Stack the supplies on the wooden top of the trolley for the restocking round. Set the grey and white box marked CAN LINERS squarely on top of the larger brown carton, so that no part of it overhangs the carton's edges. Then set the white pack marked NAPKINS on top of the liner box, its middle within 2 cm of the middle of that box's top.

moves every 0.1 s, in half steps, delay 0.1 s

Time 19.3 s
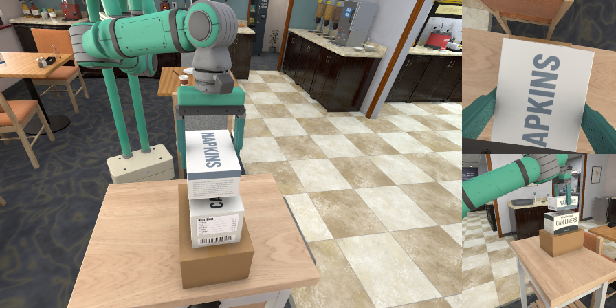C536 R495588359502599488402499482108e414541417

R504500501
R500498500
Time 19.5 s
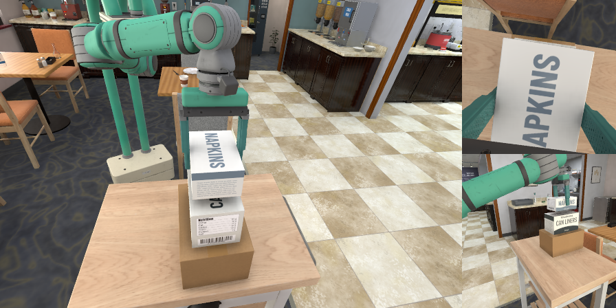C536 R495588359502599488402500482108e414541417

R500498500500498500500
hold
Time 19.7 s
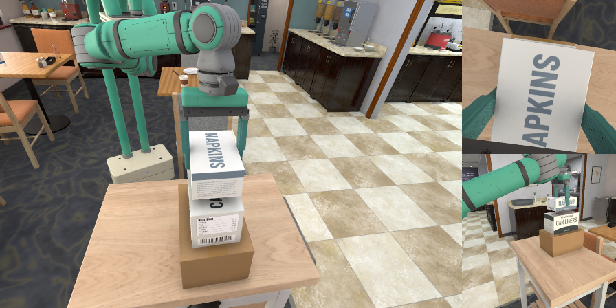C536 R495588359502599488402500481108e414541417

hold
R500508500
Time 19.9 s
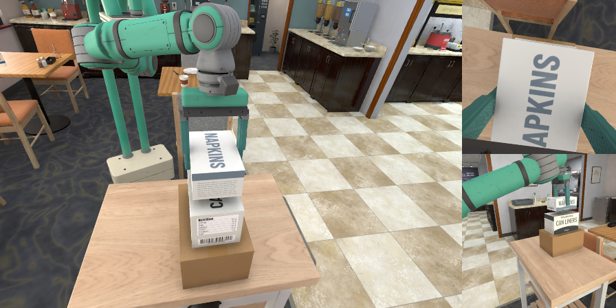C536 R495588359502599488402500481108e414541417

R500520500
R498526501
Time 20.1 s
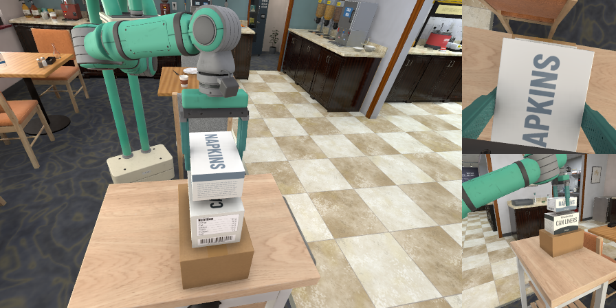C536 R495590359502599488402500481108e414542417

R498526501
R500520500
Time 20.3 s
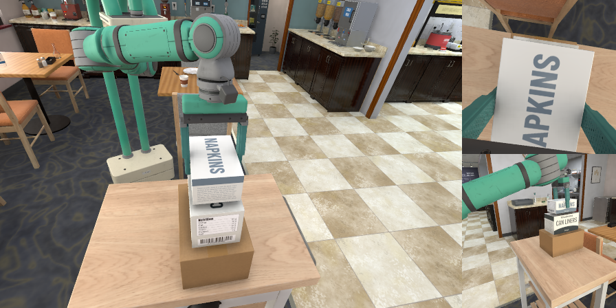C536 R495594359502599488402500481108e413544416

R500514500
R500506500
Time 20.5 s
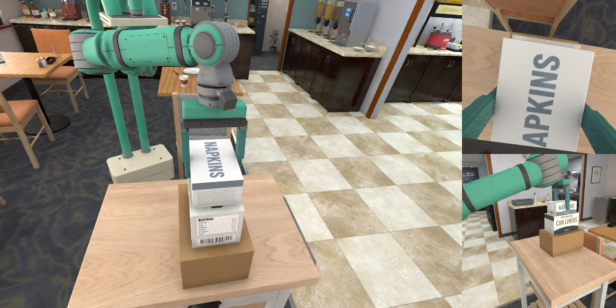C536 R495595359502599488402500481108e412545416

hold
hold
